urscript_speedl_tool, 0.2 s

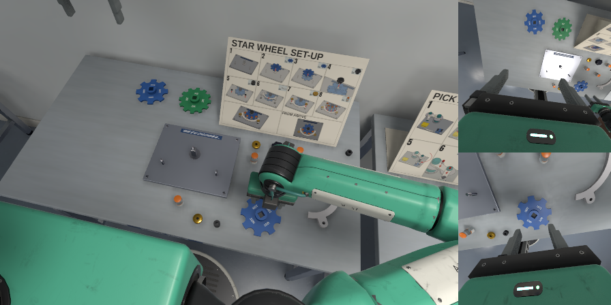R 104 688 225, 0 100 0, 98 0 -22, 58. L -301 389 565, 0 100 0, 98 0 -21, 110. Base. Camera 825, 1 88 47, 100 -1 0

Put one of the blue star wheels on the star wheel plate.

speedl(in_tool([-0.040, 0.009, 0.202, 0.00, 0.00, 0.00]), a=5) # right
rq_move(120) # right
speedl(in_tool([0.000, 0.000, 0.000, 0.00, 0.00, 0.00]), a=5) # left
rq_move(0) # left
set_base([0.000, 0.000, 0.00])
